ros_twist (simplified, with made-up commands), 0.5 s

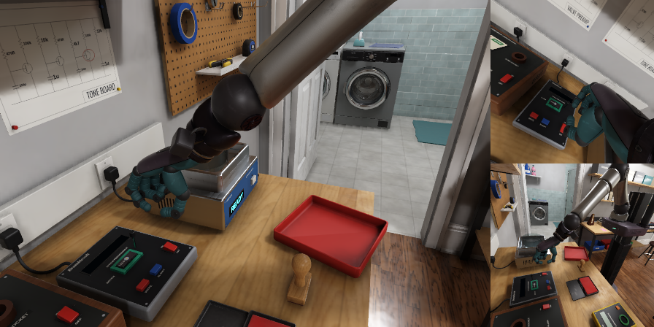R 707 262 127, 11 14 -98, 99 3 11, 8, tips 17 30 106, 18 64 108, 6 43 74, -10 40 66, -21 39 60. Camera 409 606 438, 33 -83 -45, -93 -36 -2

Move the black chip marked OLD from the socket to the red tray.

twist: {linear: {x: 0.060, y: 0.035, z: -0.051}, angular: {x: -0.43, y: 0.15, z: -0.06}}
gripper: {position: 0.009}
thumb: {thumb_x: 0.000, thumb_y: 0.000, thumb_z: 0.000}
index: {index_x: 0.000, index_y: 0.000, index_z: 0.000}
middle: {middle_x: 0.000, middle_y: 0.000, middle_z: 0.000}
ring: {ring_x: 0.000, ring_y: 0.000, ring_z: 0.000}
little: {little_x: 0.000, little_y: 0.000, little_z: 0.000}
